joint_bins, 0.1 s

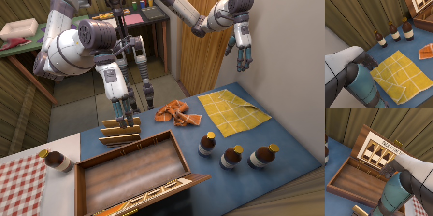R joints 70 21 -47 100 29 -98 48, 769 -23 288, 0 0 -100, 100 0 0, 119, tips 21 -14 152, 30 130 154, 6 130 155. L joints 19 45 22 115 50 -91 4, 569 540 242, 0 0 -100, -100 0 0, 119, tips 21 13 152, 30 -130 154, 6 -130 154. Torso joints 539. Base. Camera 1138 54 717, -61 10 -79, 23 97 -6

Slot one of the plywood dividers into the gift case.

128 128 128 128 128 128 128 255 128 128 128 128 128 128 128 128 128 128 128 128 128 128 128 128 255 128 128 128 128 128 128 128 128 128 128 128 128 128
